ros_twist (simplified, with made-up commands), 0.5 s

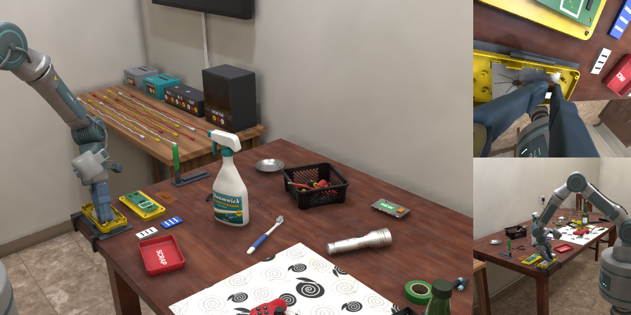R 437 -246 34, -38 -17 -91, -68 -61 40, 9. Base. Camera -770 -752 780, 90 9 -42, 8 -100 -5

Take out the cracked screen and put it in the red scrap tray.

twist: {linear: {x: -0.018, y: -0.019, z: 0.074}, angular: {x: 0.00, y: 0.00, z: -0.03}}
gripper: {position: 0.008}
cmd_vel: {linear: {x: 0.000, y: 0.000}, angular: {z: 0.000}}
